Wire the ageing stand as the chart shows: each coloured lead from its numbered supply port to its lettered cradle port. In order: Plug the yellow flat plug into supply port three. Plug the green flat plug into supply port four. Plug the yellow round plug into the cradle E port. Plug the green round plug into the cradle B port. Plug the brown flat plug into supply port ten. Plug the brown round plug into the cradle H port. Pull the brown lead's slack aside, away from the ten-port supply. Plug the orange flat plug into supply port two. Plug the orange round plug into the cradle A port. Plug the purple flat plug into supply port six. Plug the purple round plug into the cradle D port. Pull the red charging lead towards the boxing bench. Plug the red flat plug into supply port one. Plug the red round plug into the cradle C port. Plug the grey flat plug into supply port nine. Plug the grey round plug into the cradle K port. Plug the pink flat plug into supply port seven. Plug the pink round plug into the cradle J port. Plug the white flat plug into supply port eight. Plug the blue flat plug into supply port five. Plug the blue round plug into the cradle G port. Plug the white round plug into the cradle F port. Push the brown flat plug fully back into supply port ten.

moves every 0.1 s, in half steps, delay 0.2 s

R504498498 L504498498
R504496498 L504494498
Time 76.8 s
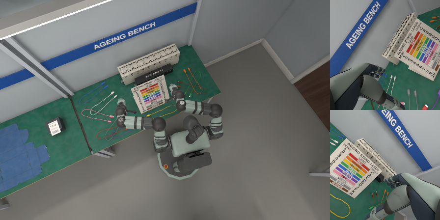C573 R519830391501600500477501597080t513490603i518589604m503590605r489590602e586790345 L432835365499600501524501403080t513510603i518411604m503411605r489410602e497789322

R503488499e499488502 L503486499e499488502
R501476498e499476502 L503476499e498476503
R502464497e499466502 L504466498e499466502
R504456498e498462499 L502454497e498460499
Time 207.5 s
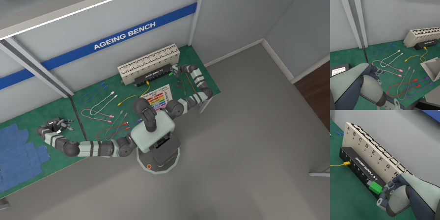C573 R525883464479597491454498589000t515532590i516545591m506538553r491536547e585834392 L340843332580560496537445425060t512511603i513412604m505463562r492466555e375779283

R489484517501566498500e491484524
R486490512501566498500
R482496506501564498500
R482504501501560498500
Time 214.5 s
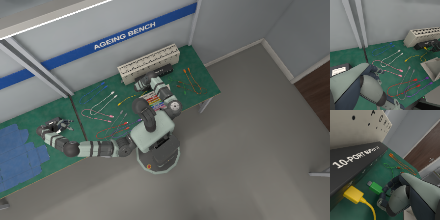C573 R481922447497597526594494534000t515532590i516545591m506538553r491536547e482820417 L339843331580560496537445425060t512511603i513412604m505463562r492466555e375779283

hold
hold
hold
hold
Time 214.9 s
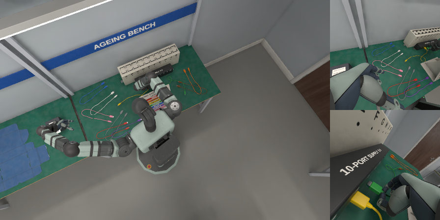C573 R480922449497596527594494534000t515532590i516545591m506538553r491536547e482821417 L340843331580560496537445425060t512511603i513412604m505463562r492466555e375779283

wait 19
R502500501
R500500503
R498500506
R497500508
R498500509
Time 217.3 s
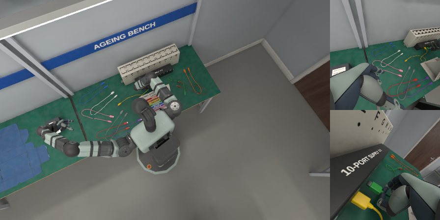C573 R480922450496596527594494534000t515532590i516545591m506538553r491536547e481821416 L340843331580560496537445425060t512511603i513412604m505463562r492466555e375779283

R497498510
R494498513500500500500
R491496518
R488496521
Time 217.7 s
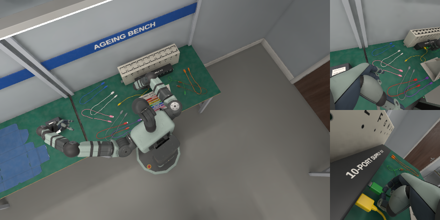C573 R479922452497596526594494534000t513532590i516545592m506538553r491536547e481822416 L340843331580560496537445425060t512511603i513412604m505463562r492466555e375779283

R487498523
R488498521
R494498513
R498498506
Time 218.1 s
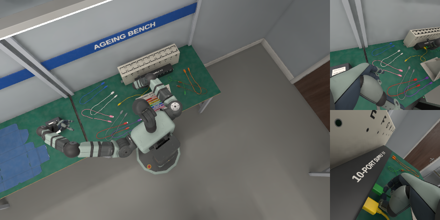C573 R478922453497597526594494533000t512532590i516545592m506538553r491536547e480823415 L340843331580560496537445425060t512511603i513412604m505463562r492466555e375779283

R503498500
R506498492
R509500489
R507500491t502507496i502491495r500501500
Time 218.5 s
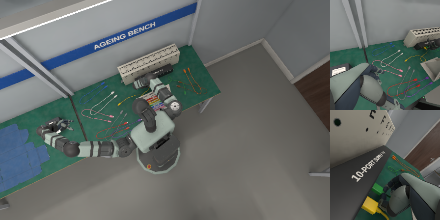C573 R478922453497596527594494534000t513532590i516545592m506538553r491536547e480822416 L340843332580560496537445425060t512511603i513412604m505463562r492466555e375779283

Rt502508496
Rt502509495i502490494
hold
hold
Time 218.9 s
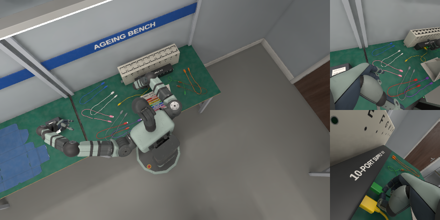C573 R478922453497596527594494534000t515532590i516545592m506538553r491537547e481822416 L339843332580560496537445425060t512511603i513412604m505463562r492466555e375779283

hold
hold
hold
hold
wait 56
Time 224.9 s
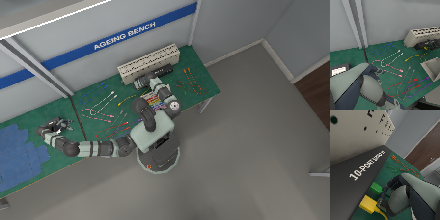C573 R478922452497596527594494534000t515532590i516544592m506538553r491537547e481822416 L339843332580560496537445425060t512511603i513412604m505463562r492466555e375779283

hold
hold
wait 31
R504498498
hold
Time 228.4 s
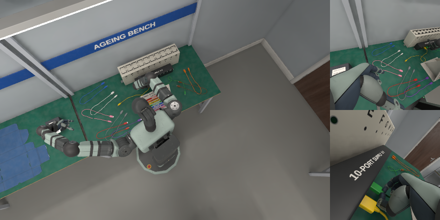C573 R478922452497596527594494534000t515532590i516544591m506538553r491537547e481822416 L339843332580560496537445425060t512511603i513412604m505463562r492466555e375779283

hold
hold
hold
R503498500
hold
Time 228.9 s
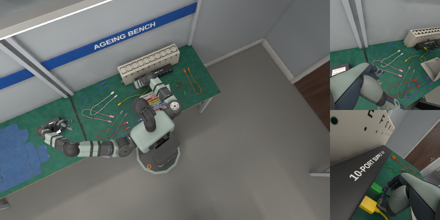C573 R478922453497596527594494534000t515532590i516544591m506538553r491537547e481822416 L339843332580560496537445425060t512511603i513412604m505463562r492466555e375779283

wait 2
Ri501491495
Rt501504497i500497497m500499502r500499503
Rt500496501i499505500m500500505r500499504
Rt500492501i498510500m500498507r500498506
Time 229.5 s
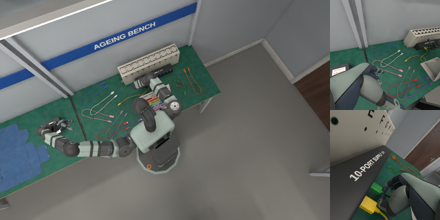C573 R478922453497596527594494534000t514532590i517544592m506538553r491537547e481822416 L340843331580560496537445425060t512511603i513412604m505463562r492466555e375779283

Rt500492501i498511500m500499507r500499505
Rt500493501r500499504
Rt500494500i499503500r500499503
Rt500495500
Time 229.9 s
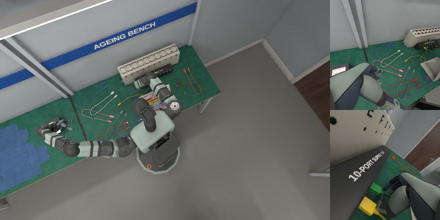C573 R479922453497596527594494534006t514526590i515554591m506536561r491535553e481822416 L340843331580560496537445425060t512511603i513412604m505463562r492466555e375779283

R500494497t500495500i500499500
R502472494
R502448491t501496500e496450502
R503426492502498501500t500501500e497424498
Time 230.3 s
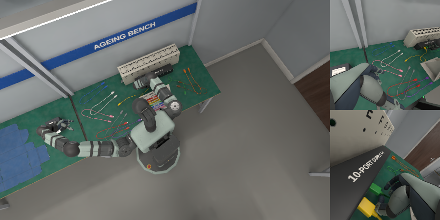C573 R479919452497596527594494534012t514521590i514556591m506536562r491534555e481819417 L339843332580560496537445425060t512511603i513412604m505463562r492466555e375779283

R503410492503494502500t500503500e501408493
R503402492503492502500e507402488
R501398493505488504500e516408487
R496398492508482506500e528410487
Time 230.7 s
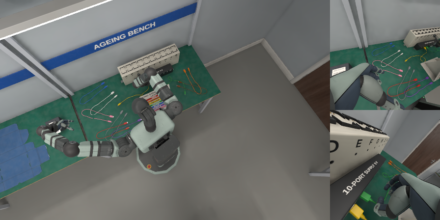C573 R479903451494596528593495537011t514522590i514555591m506536562r491534555e481805416 L339843331580560496537445425060t512511603i513412604m505463562r492466555e375779283

R495402491511476509500
R495412491511472511500
R492426491510472513500
R492448491507476511500
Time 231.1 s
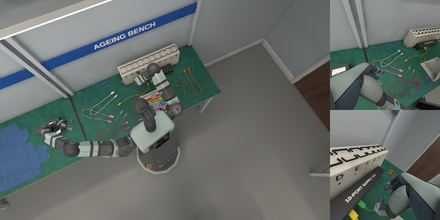C573 R477881449484593533586497550010t514523590i514555591m506536562r491534555e488784413 L340843331580560496537445425060t512511603i513412604m505463562r492466555e375779283

R495468493505482507500
R497486498
R500496500502498501500
hold
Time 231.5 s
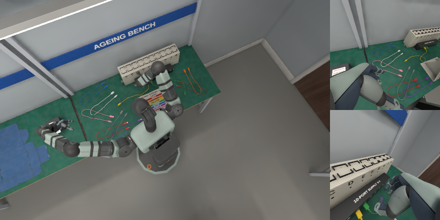C573 R475871448473590534577499563010t514523590i514555591m506536562r491534555e495772410 L340843331580560496537445425060t512511603i513412604m505463562r492466555e375779283

hold
hold
hold
R506500499
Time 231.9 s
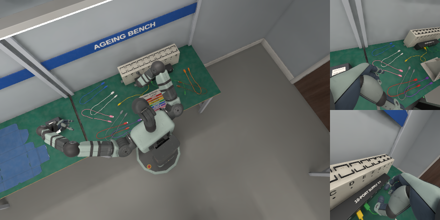C573 R474871448473590534577499564010t514523590i514555591m506536562r491534555e495772409 L340843331580560496537445425060t512511603i513412604m505463562r492466555e375779283

hold
hold
hold
hold
B500501501
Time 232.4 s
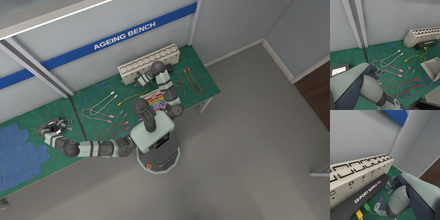C573 R475871448473590534577499564010t514523590i514555591m506536562r491534555e495772409 L340843331580560496537445425060t512511603i513412604m505463562r492466555e375779283

B502508509
B506521524
B509533539
B511542549
B511544551
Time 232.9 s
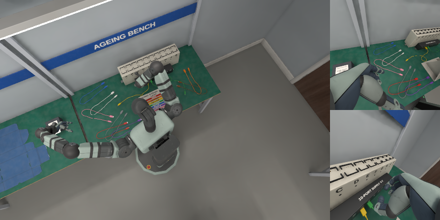C573 R464871446470590532574500567010t514523590i514555591m506536562r491534555e480772406 L335842323580560499541445427060t512511603i513412604m505463562r492466555e369779272

B510540546
B508531536
B505517520
hold
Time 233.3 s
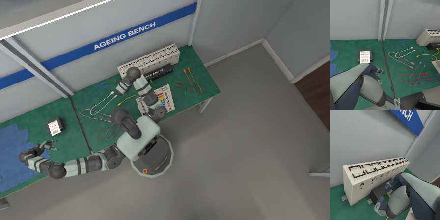C573 R427871431467590529564498577010t514523590i514555591m506536562r491534555e456772398 L315845292580559511550445433060t512511603i513412604m505463562r492466555e361779251

hold
hold
R496498495500500500500
R491496489
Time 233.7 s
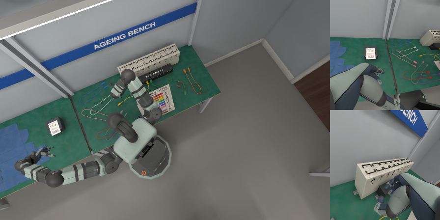C573 R421871428466590527562500579010t514523590i514555591m506536562r491534555e450772395 L315843286579560513552445435060t512511603i513412604m505463562r492466555e360778245

hold
hold
hold
hold
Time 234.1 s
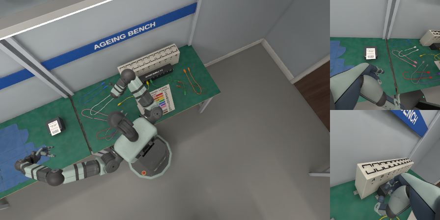C573 R420871427466590528562499579010t514523590i514555591m506536562r491534555e449772395 L313844284579559513552445435060t512511603i513412604m505463562r492466555e359779245

hold
hold
hold
hold
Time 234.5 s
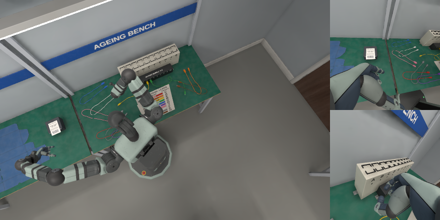C573 R421871428466590527562500579010t514523590i514555591m506536562r491534555e449772395 L314843285579560513552445435060t512511603i513412604m505463562r492466555e359779245

hold
hold
hold
hold
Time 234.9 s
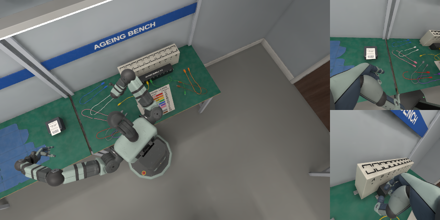C573 R420871428466590528562499579010t514523590i514555591m506536562r491534555e449772395 L314843285579560513552445435060t512511603i513412604m505463562r492466555e359779245

hold
hold
hold
hold
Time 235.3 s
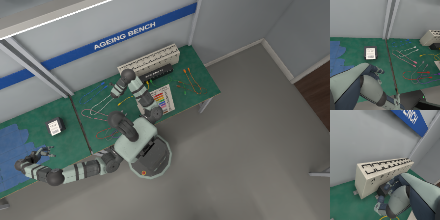C573 R421871428466590527562499579010t514523590i514555591m506536562r491534555e449772395 L314843285579560513552445435060t512511603i513412604m505463562r492466555e359779245

hold
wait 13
R477500491500498500500
R448500483500494500500
R423504475500488500500
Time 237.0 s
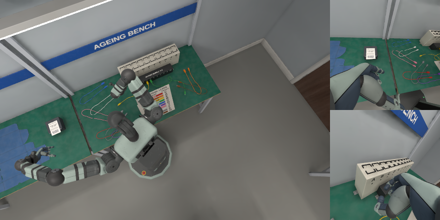C573 R420871428466590527562499579010t514523590i514555591m506536562r491534555e449772395 L314843285579560513552445435060t512511603i513412604m505463562r492466555e359779245

R409508471500482500500
R405516472500466500500
R410524475498450501500
R431530482500442503500
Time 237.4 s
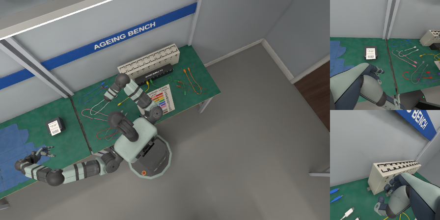C573 R401872422463590523552499586010t514523590i514555591m506536562r491534555e440775389 L314844285579560513552445435060t512511603i513412604m505463562r492466555e359779245

R451534488501440502500
R472538492501438502500
R484542493498436501500
R498548494498436501500
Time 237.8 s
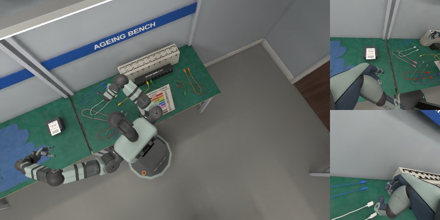C573 R386880417457590505510500599010t514523590i514555591m506536562r491534555e437779389 L314843285579560513552445435060t512511603i513412604m505463562r492466555e359779245

R511554494498438501500
R526566491498438501500
R542576489500440503500
R558582486500450503500
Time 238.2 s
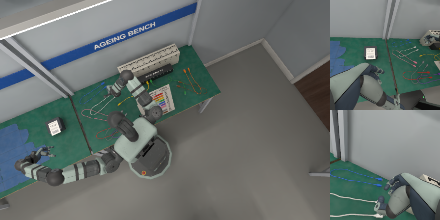C573 R386892415460590483463501593010t514523590i514555591m506536562r491534555e444784400 L314843285579560513552445435060t512511603i513412604m505463562r492466555e359779245

R569586483501462502500
R570580479501474502500
R566570480498486501500
R554554484498494501500
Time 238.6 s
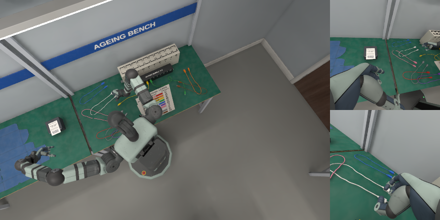C573 R398910411468590471434500575010t514523590i514555591m506536562r491534555e450799410 L314843285579560513552445435060t512511603i513412604m505463562r492466555e359779245

R540538488500496500500
R522520492500498500500
hold
hold
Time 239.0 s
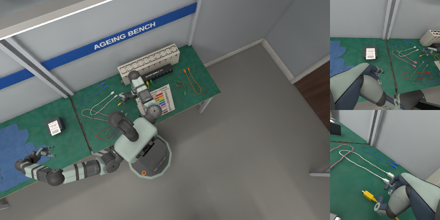C573 R408921407469590469430501571010t514523590i514555591m506536562r491534555e452811413 L314843285579560513552445435060t512511603i513412604m505463562r492466555e359779245

hold
hold
hold
R502500499
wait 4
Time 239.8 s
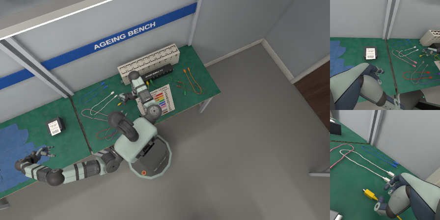C573 R408921407469590469430500571010t514523590i514555591m506536562r491534555e453812414 L314843285579560513552445435060t512511603i513412604m505463562r492466555e359779245

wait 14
R495518497t500502500i500497500
R488538494500502503500t500500499i500499500
R489544496500504503500t500503499i500496499m500500499r500500499
R496538498t500501500i500499500m499501500r501500500
R499520498i500498499
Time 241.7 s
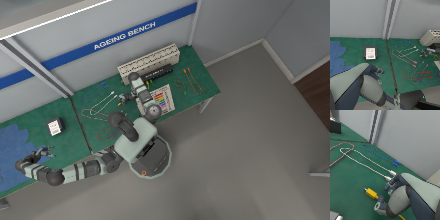C573 R406925406468590469430500572008t514524590i515554591m506536562r491534555e451817413 L314843285579560513552445435060t512511603i513412604m505463562r492466555e359779245

R502504499t501504499i501495498m500500499r500500499
Rt501508497i502492496m500500497r500500497
Rt501506498i501494498
Rt501506498i501495499m500500497
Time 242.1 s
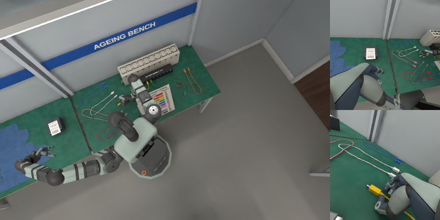C573 R405931406468590469431500572005t514526590i515551591m505537561r492534555e450822412 L314843285579560513552445435060t512511603i513412604m505463562r492466555e359779245

Rt500505498i500495499m500500497r500500498
Rr500500498
R503500500t500507497i501493497m500500497r500500498
Rr500500498
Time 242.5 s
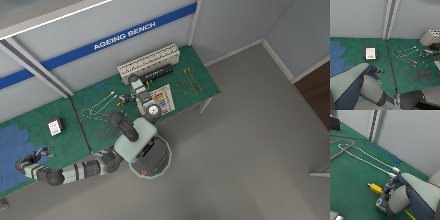C573 R405930406467589469431500573000t515531589i516546590m505537557r492534552e450822412 L314843285579560513552445435060t512511603i513412604m505463562r492466555e359779245

Rt500508497i501493497m500500498r500500498
Ri502492496m500501498r500501498
hold
Ri501491495r500501499
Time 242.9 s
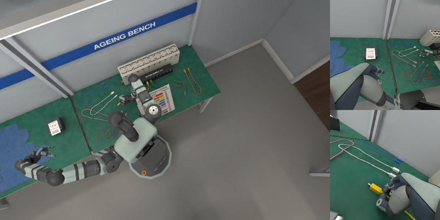C573 R405930406467589469431500573000t515531589i516546590m505537554r492534549e450822412 L314843285579560513552445435060t512511603i513412604m505463562r492466555e359779245

hold
Rt503508497m500500499r500501499
hold
hold
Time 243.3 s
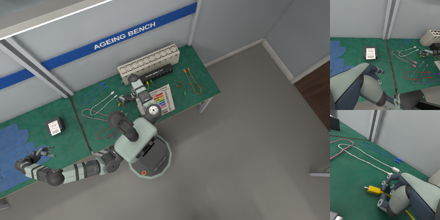C573 R405930406467589469431500573000t513532589i520545591m505538553r492535548e450822412 L314843285579560513552445435060t512511603i513412604m505463562r492466555e359779245

Rt504508496i498490493r499501499
hold
hold
R492488496500502500500i501491494
